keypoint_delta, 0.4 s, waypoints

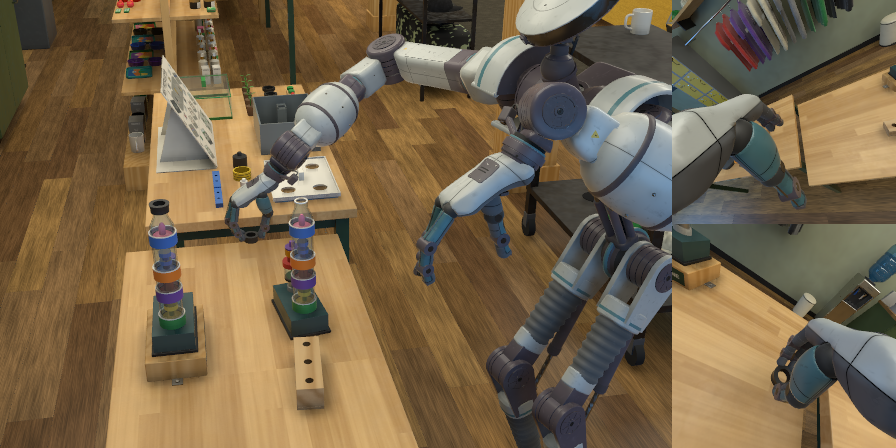R -240 1042 2008, 0 100 0, -99 0 -11, 32, tips 22 31 153, 33 83 154, 8 83 154. L 188 621 1107, -1 100 -1, 90 1 43, 119, tips 22 14 152, 30 -130 154, 6 -130 154. Base. Camera 1123, 0 45 89, 100 1 0

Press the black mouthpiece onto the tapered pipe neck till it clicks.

R534374426485500503515501499t501524493i498487496m500489496 L500500500 B500500500
